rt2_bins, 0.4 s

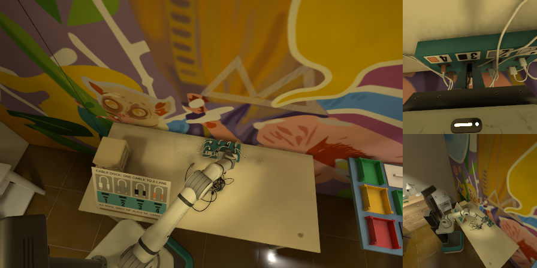R 832 45 797, 55 32 -77, -49 87 1, 9. Base. Camera 173 -166 2194, 41 26 -87, 62 -78 6

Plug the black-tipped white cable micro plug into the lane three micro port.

0 128 128 123 128 128 128 254 128 128 128
